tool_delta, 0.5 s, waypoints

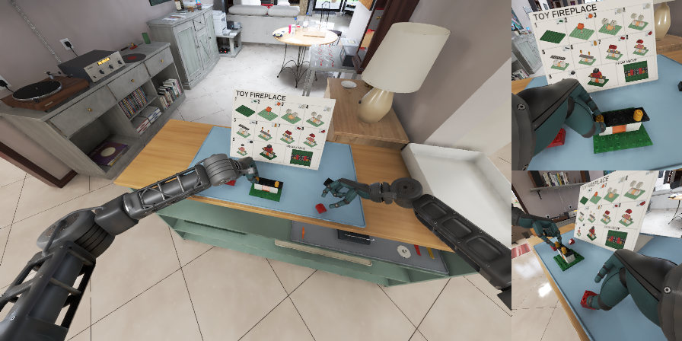R 271 563 312, -65 73 -23, -33 0 94, 19, tips 15 23 125, 15 71 126, 6 44 74, -10 40 66. L 2 539 397, 42 91 -2, -7 1 -100, 8, tips 16 -29 124, 16 -59 126, 7 -45 62, -10 -42 56. Base. Camera 617, 0 78 63, 100 0 0

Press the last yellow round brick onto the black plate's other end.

R500500500500500500501t500500500i500500500m500500499r500500500 L509508482501501499510t499506500i499490499m499502511r500502509 B499500500
